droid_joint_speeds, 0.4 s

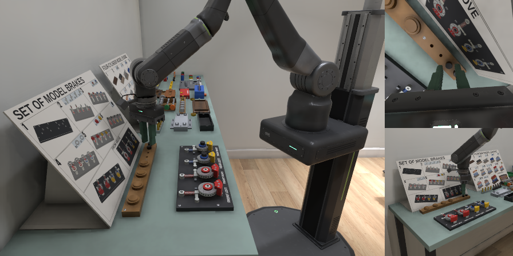R joints 7 54 73 0 54 -37, 628 -132 49, 0 0 -100, 51 -86 0, 24. Torso joints 472. Base. Camera 825 612 405, -40 -83 -38, -90 43 0

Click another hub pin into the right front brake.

[0.00, 0.07, 0.01, 0.00, -0.08, 0.00, 0.79, 0.000, 0.000, 0.000, 0.000]
